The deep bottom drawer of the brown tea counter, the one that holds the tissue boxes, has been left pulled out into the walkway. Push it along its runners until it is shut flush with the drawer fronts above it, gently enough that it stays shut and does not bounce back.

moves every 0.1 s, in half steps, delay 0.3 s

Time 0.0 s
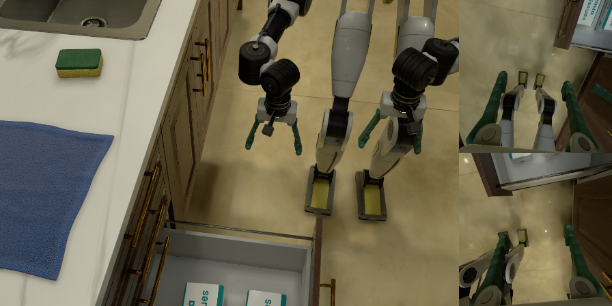C549 R529781494500600500401500515124e542706570 L601758476500600500401500514124e674707526

hold
R499506502e501504507 L499506502
R501518503e501512516 L501518503e502516501
R502532505e503526521 L501532503e503530499
R501544503500500500500e496534522 L501544503e502540496
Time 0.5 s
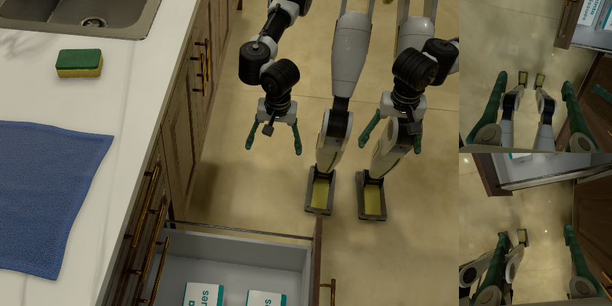C549 R529781494500600500401500515124e542706570 L601758476500600500401500514124e674707526

R500554500e480536522 L500554500e504542497
R500550500e482534518 L500550500502500501500e502540496
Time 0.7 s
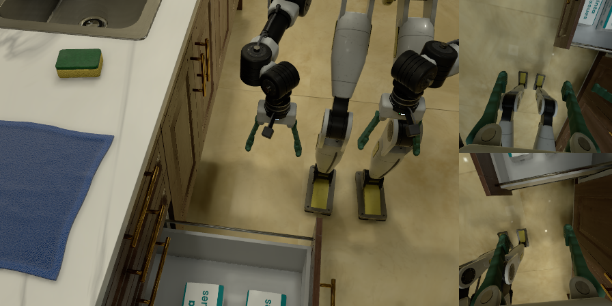C549 R530784495500600500401500515124e542708572 L601761477500600500401500514124e674709526

R500544500e490534515 L500544500e502540496
R501540498e495534511 L500540500500500500500e502540496
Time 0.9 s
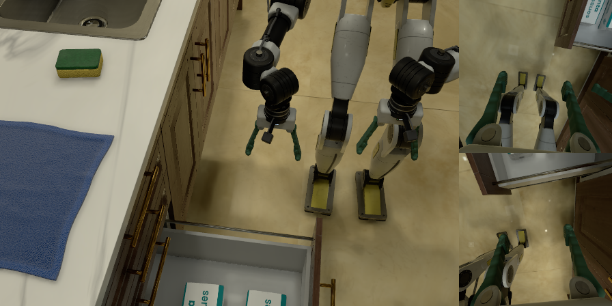C549 R530789495500600501401500515124e542711574 L601767477500600500401500514124e674713526

R500538500e496534509 L501540498e502538496
R499538497e496534507 L499538497e503538495
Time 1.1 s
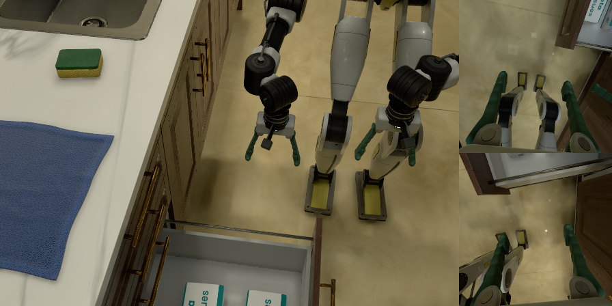C549 R530795495500600501401500515124e540715576 L601772477500600501401500514124e675718526

R499538497e498534508 L499538497e503538495
R499532497e507534508 L499532497e503538495
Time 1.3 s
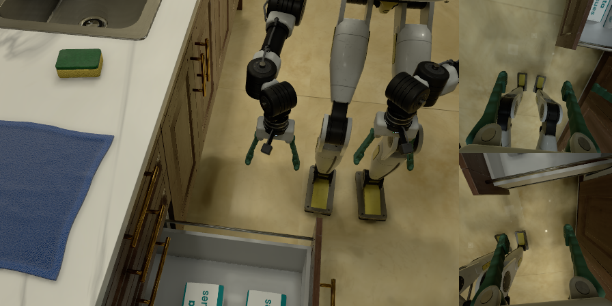C549 R530799495500600501401500515124e539719577 L601777477500600501401500514124e675722525

R499518497e512526508 L499518497498500499500e504530493
R499504497 L501504498
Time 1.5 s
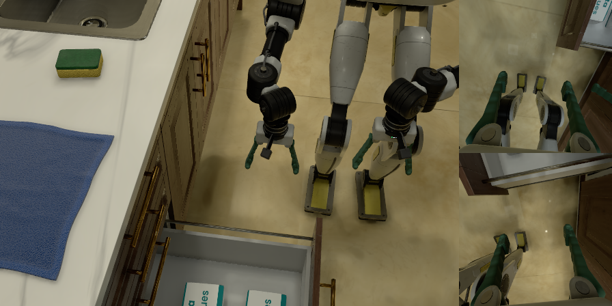C549 R530804495500600501401500514124e539723577 L601781477500600501401500514124e675726525

hold
hold
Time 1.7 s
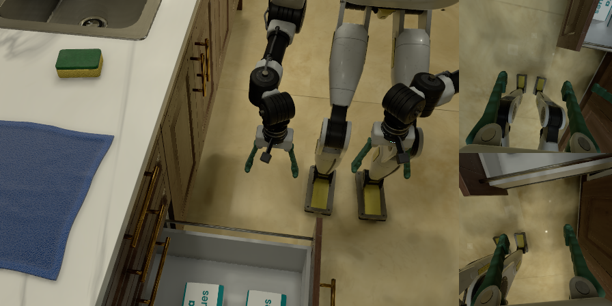C549 R529807494500600500401500514124e540727578 L601784477500600501401500514124e675731524

hold
hold
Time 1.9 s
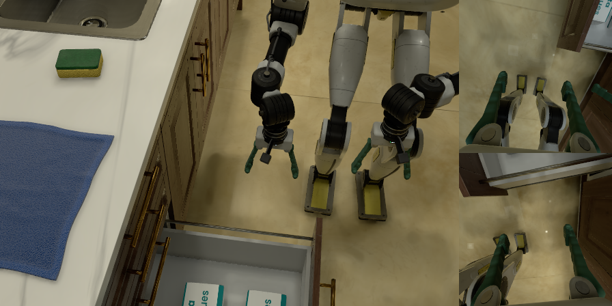C549 R529807494500600500401500515124e542729578 L601784476500600500401500514124e675733523

R515498487500500500460
R532494476499500497460
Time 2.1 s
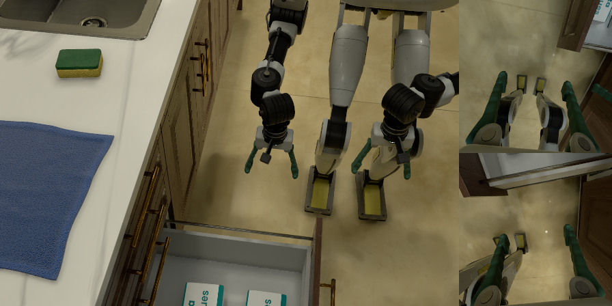C549 R529807494500600500401500515124e542728578 L601784476500600500401500514124e675732523

R543492463500500496460
R551492456
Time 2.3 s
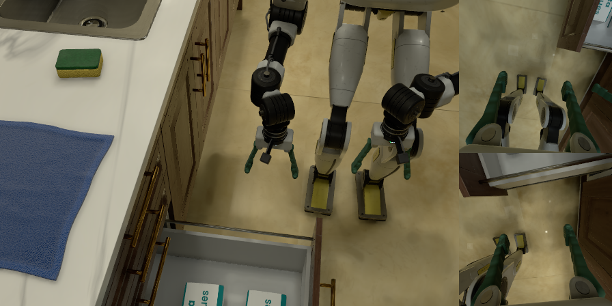C549 R530807494500600500401500515124e541728578 L601784476500600500401500514124e675732523

R557496448502500496460
R561500441500500496460
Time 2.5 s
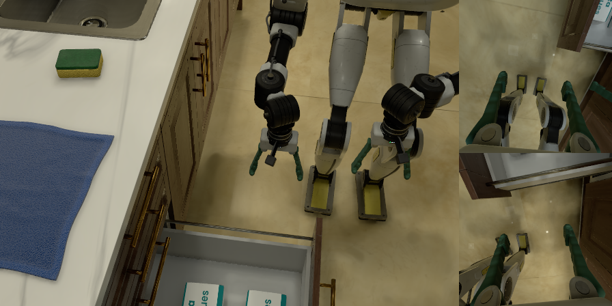C549 R534806491501600500401501515120e542729577 L601784477500600500401500514124e675732523

R566502434500500496460
R567506433501500494460
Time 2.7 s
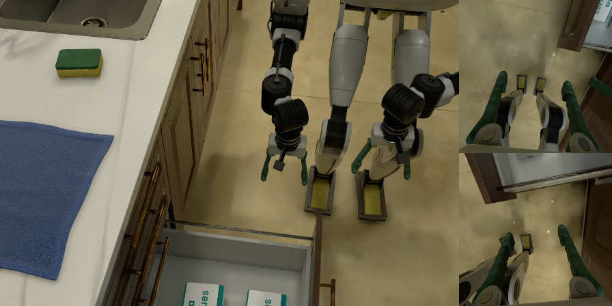C549 R540805485502600500401502515094e542730573 L601784477500600500401500514124e675732523

R565512427501500494460
R564516425499500493460
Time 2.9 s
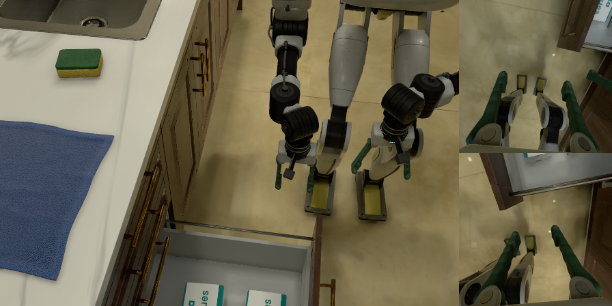C549 R547805478504600500401504515065e542731566 L601784477500600500401500514124e675732523

R560522425498500495471
R557528425500500496500
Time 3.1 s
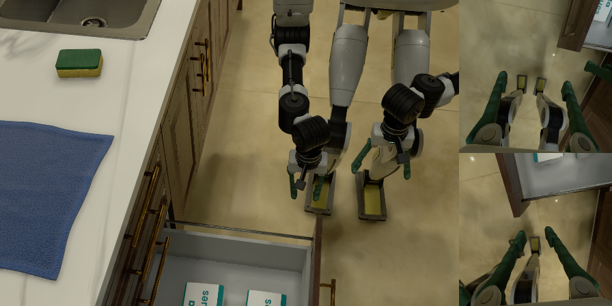C549 R554806471506600501401506515036e543732559 L601784477500600500401500514124e675732523

R550532426501500494500
R544534428499500493500
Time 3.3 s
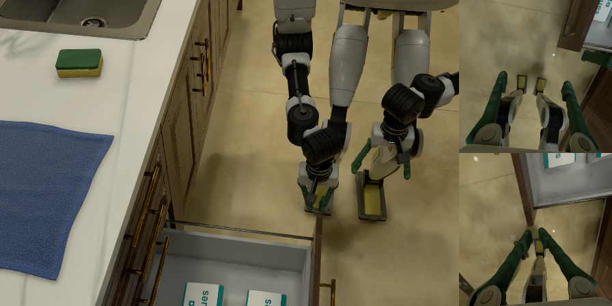C549 R561808462508600501401508515007e543732550 L601784477500600500401500514124e675732523

R538538432499500493500
R529540436498500495500
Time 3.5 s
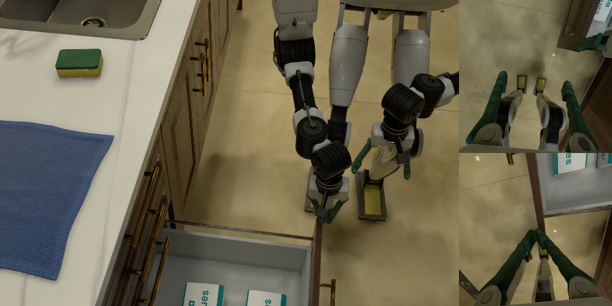C549 R567812454509600502401509515000e544732540 L601784477500600500401500514124e675732523

R519540443498500495500
R510540449498500495500
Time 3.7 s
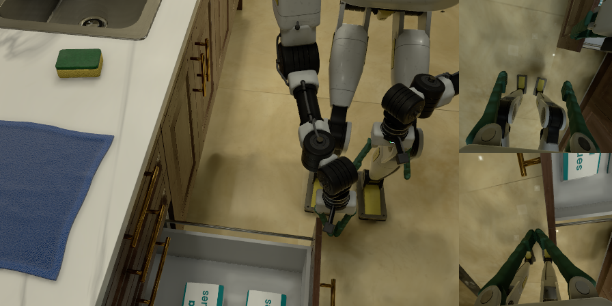C549 R571816446512599502402511515000e545730530 L601784477500600500401500514124e675732523

R501538458500500496500
R494532468500500496500
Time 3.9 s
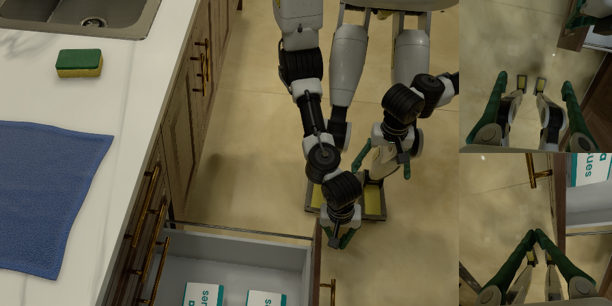C549 R574821439513599502402513515000e546728521 L601784477500600500401500514124e675732523

R481522480
R471514490499500497500
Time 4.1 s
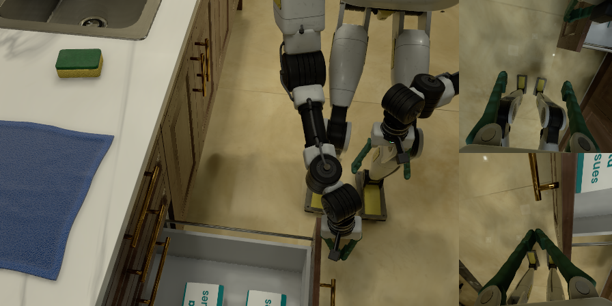C549 R575825434515599502402515515000e546724512 L601784477500600500401500514124e675732523

R465508498
R461502503498502504500
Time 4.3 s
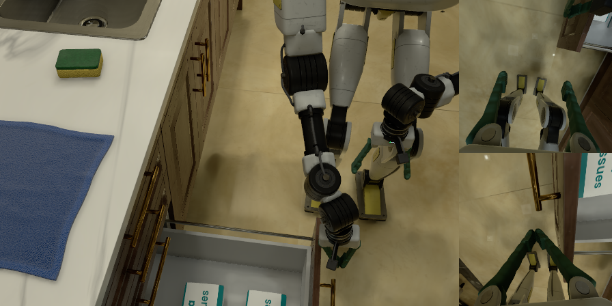C549 R574828431517599503402516515000e546721505 L601784476500600500401500514124e675732523

R449502508498502508500
R429502512500502513500
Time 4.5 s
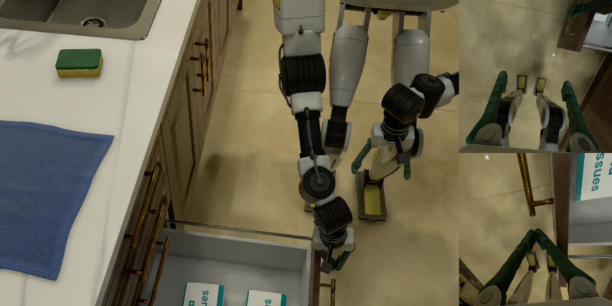C549 R570829430517598503402517514000e544720502 L601784477500600500401500514124e675732523

R411502514500502518500
R400502513498502521500
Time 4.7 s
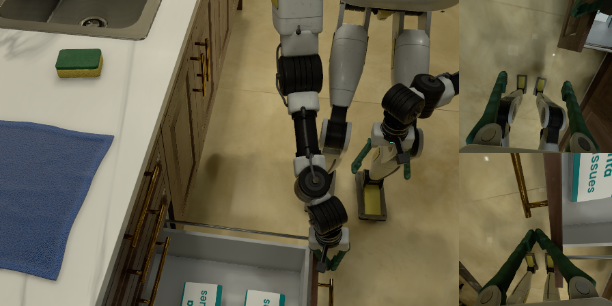C549 R567829430516599502402515515000e543721504 L601784476500600500401500514124e675732523

R392500516497504525500
R392500516496504527500
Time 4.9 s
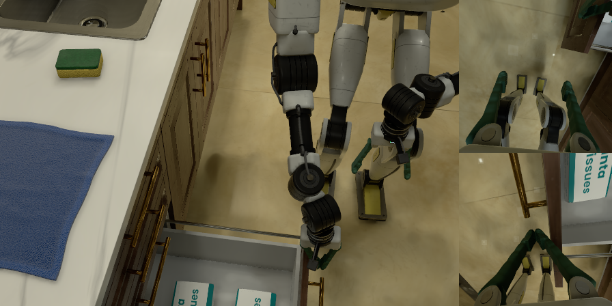C549 R559830431510599502402510515000e540722506 L601784477500600500401500514124e675732523

R392500516497502528500
R390500515499502529500
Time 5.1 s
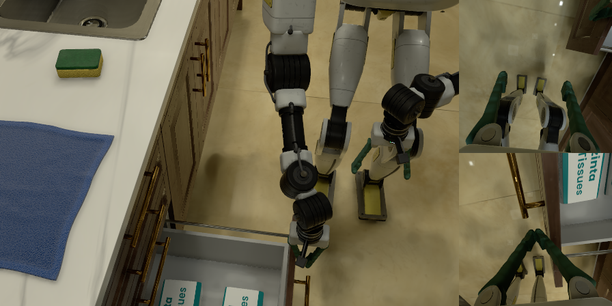C549 R548830433501600501401501516000e536723509 L601784477500600500401500514124e675732523

R389500517497504530500
R390498515497504530500
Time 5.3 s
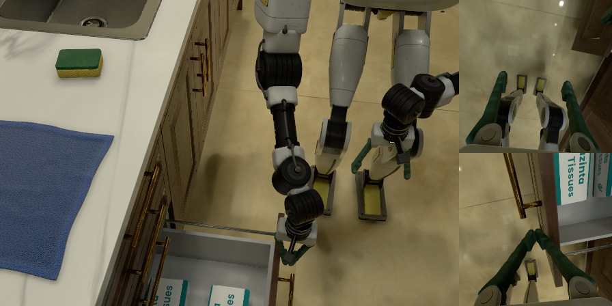C549 R536830434490600499402491516000e530725512 L601784477500600500401500514124e675732523

R394498517498504530500
R397498514496504531500e453488497
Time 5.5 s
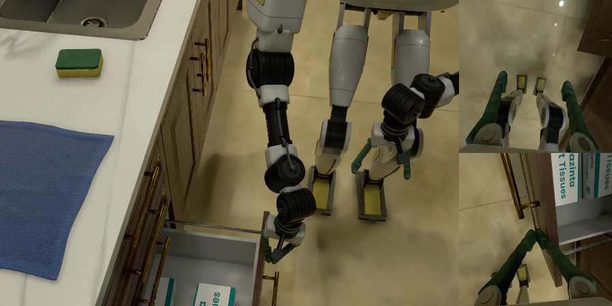C549 R525830436479598499404480517000e525725514 L601784477500600500401500514124e675732523

R402498514497502530500
R402498514497502530500
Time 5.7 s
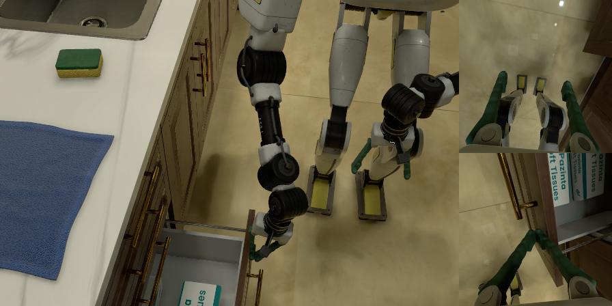C549 R513830438468595498407469519000e519724515 L601784477500600500401500514124e675732523

R402496514497502530500
R402496514497502528500
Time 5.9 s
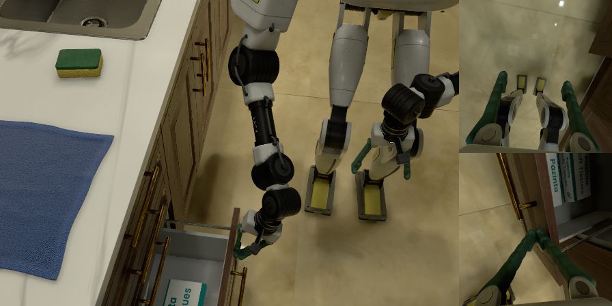C549 R502829439457590497411459520000e514723515 L601784477500600500401500514124e675732523

R404496513498504526500
R410498511497504523500
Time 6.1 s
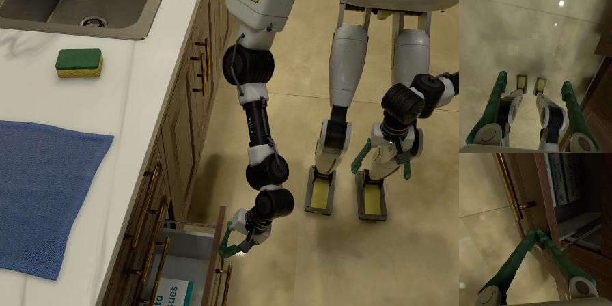C549 R492829441447585496417449521000e511722514 L601784477500600500401500514124e675732523

R419498511497502519500
R430498510499500515500
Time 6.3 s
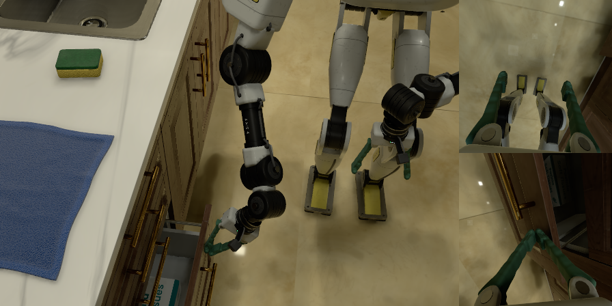C549 R481829442439579496423441523000e509720512 L601784477500600500401500514124e675732523

R442498509500502513500
R452498507499502511500
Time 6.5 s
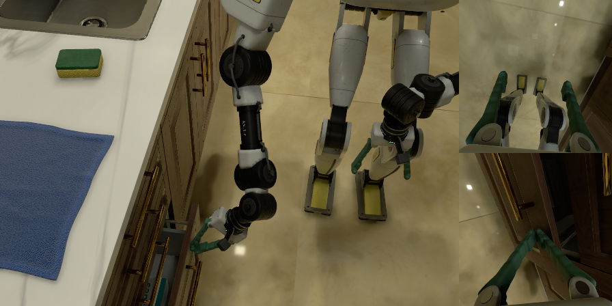C549 R471829443432573496428434524000e509719510 L601784477500600500401500514124e675732523

R464500505
R471500504
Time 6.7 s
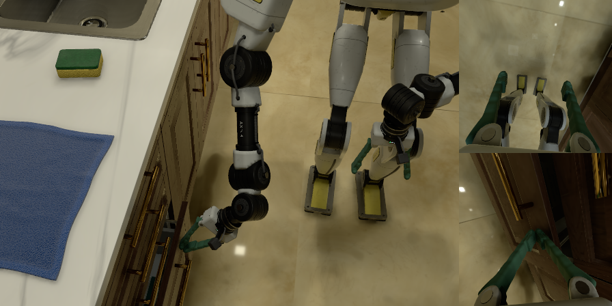C549 R464828444428569496432431524000e509719508 L601784477500600500401500514124e675732523

R478500505
R481500502
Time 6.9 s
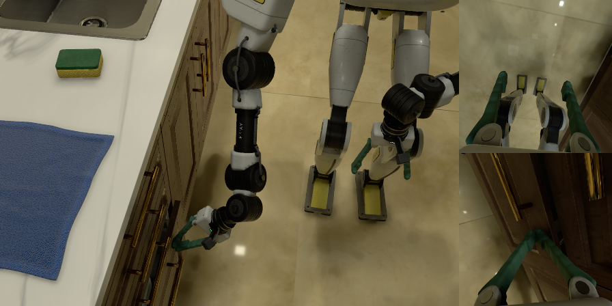C549 R459828445425566496435428525000e511718506 L601784476500600500401500514124e675732523

R488502501
R494502499
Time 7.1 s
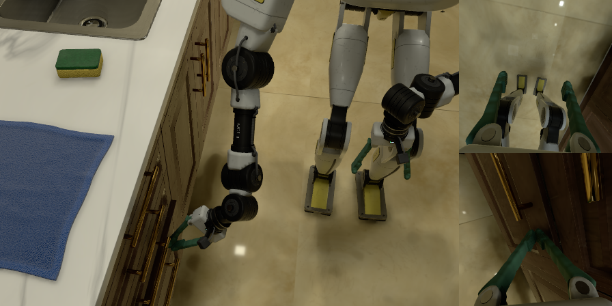C549 R456828445425566496435428525000e510718506 L601784477500600500401500514124e675732523

R496500503
R500500500
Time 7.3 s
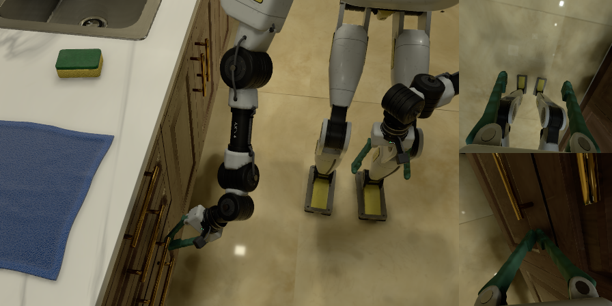C549 R454828446425566496435428525000e510718506 L601784477500600500401500514124e675732523

hold
hold
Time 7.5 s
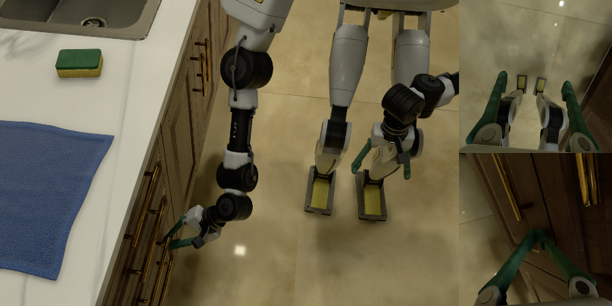C549 R453828446425567496435428525000e510717506 L601784477500600500401500514124e675732523

R516500499
R535498497500500500540
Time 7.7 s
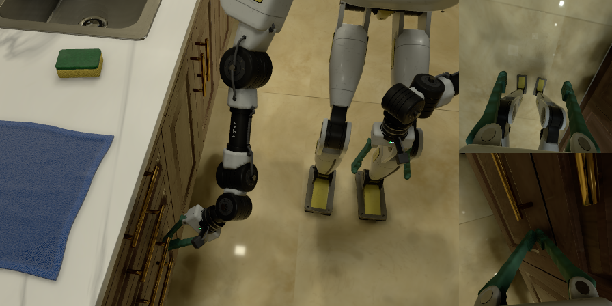C549 R453828446426567496435428525000e509717506 L601784477500600500401500514124e675732523

R557490493500500500540
R572482489500500500540
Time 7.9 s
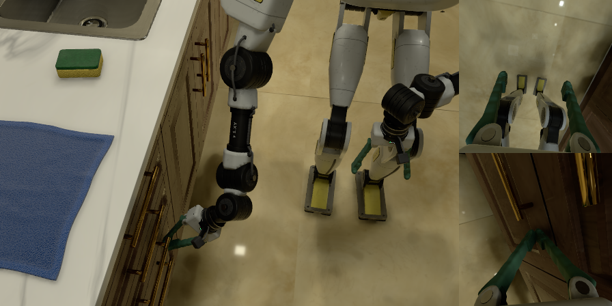C549 R453828446425567496435428525000e509717506 L601784477500600500401500514124e675732523

R584476488500500500540e497504510
R588470488499500502540
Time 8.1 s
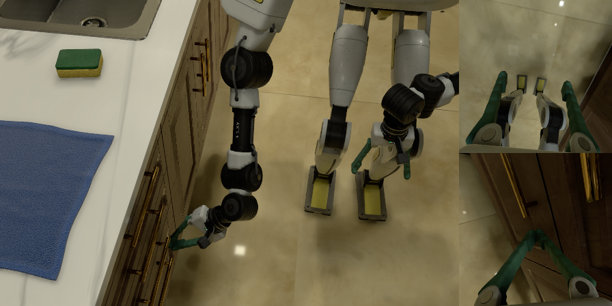C549 R458828445425567497435428525000e510718507 L601784477500600500401500514124e675732523

R582464487499500502540
R572466489500500500540
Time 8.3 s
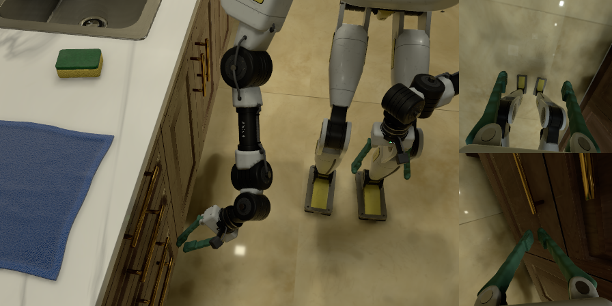C549 R467825444426567496434429525017e510719508 L601784477500600500401500514124e675732523

R553472493502500501540
R536480495502500501540
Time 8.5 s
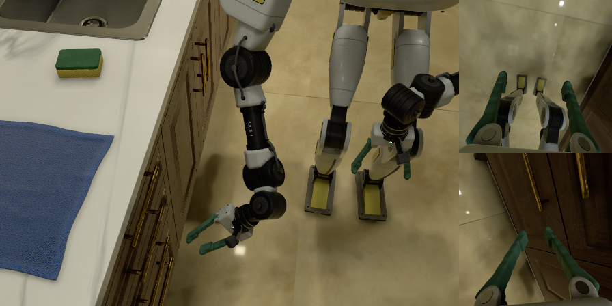C549 R477822443425567496435429525045e509719509 L601784477500600500401500514124e675732523

R517490497500500500540
R504498500500500500528
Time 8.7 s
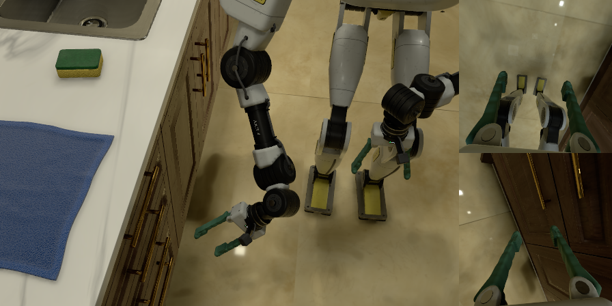C549 R484818442426567496435429525074e509719509 L601784477500600500401500514124e675732523

R500500500
hold
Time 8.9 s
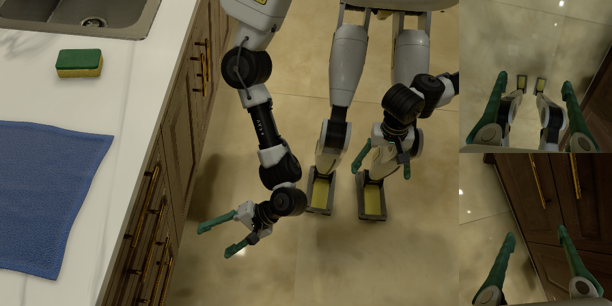C549 R488816441426567496435428525103e510719509 L601784477500600500401500514124e675732523

hold
hold
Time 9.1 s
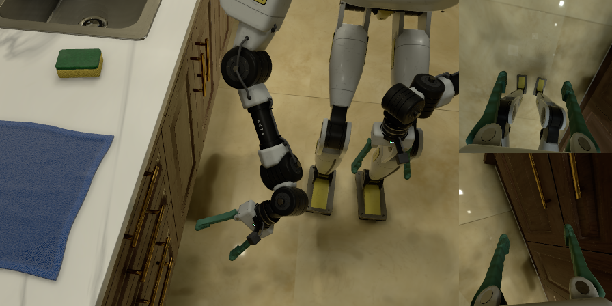C549 R488816441425567496435428525124e510719509 L601784477500600500401500514124e675732523

hold
hold
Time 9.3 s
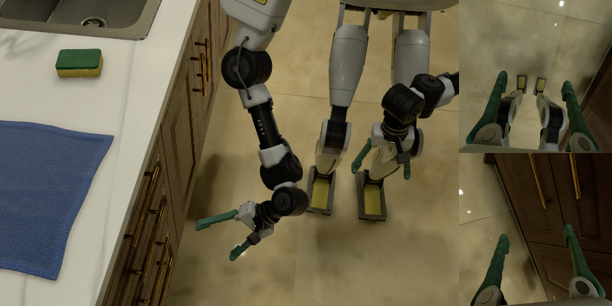C549 R488816441425567496435428525123e510719509 L601784477500600500401500514124e675732523

hold
hold
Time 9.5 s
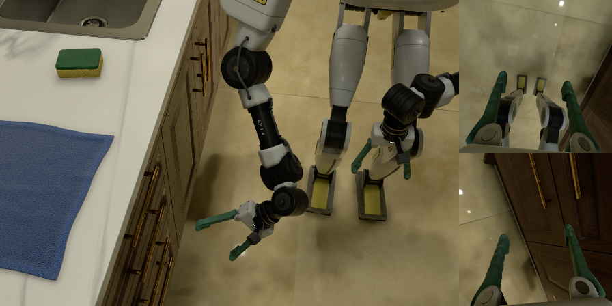C549 R488816441425567496435428525123e510719509 L601784477500600500401500514124e675732523

hold
hold
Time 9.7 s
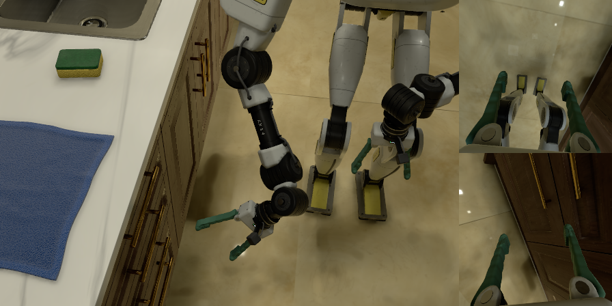C549 R488816441425567496435428525123e510719509 L601784477500600500401500514124e675732523

hold
hold
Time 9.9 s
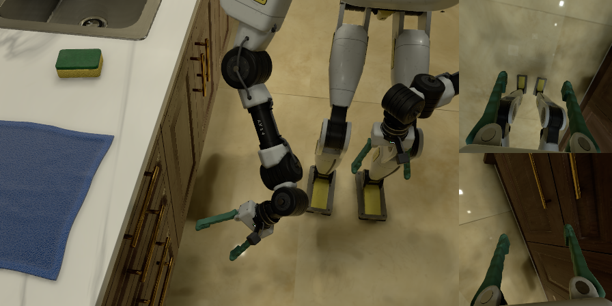C549 R488816441425567496435428525123e510719509 L601784477500600500401500514124e675732523

done
